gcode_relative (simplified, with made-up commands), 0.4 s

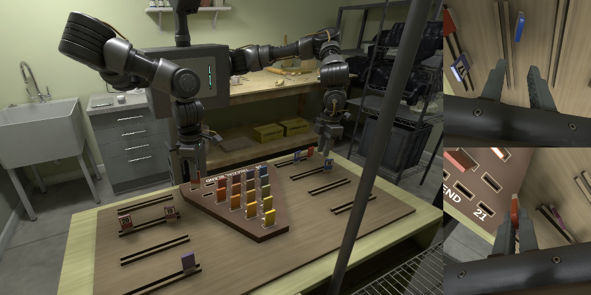R 481 -142 152, 1 0 -100, 84 -54 1, 7. L 535 367 124, 0 -5 -100, 95 -31 1, 30. Base. Camera 1085 -324 571, -80 37 -46, 44 90 -4

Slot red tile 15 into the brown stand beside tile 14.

T1 G91 G1 X-16.5 Y36.0 Z-42.9 A0.1 B-0.1 C23.5 S5.8
T2 G91 G1 X4.7 Y27.3 Z-21.1 A1.7 B0.2 C-1.3 S29.6
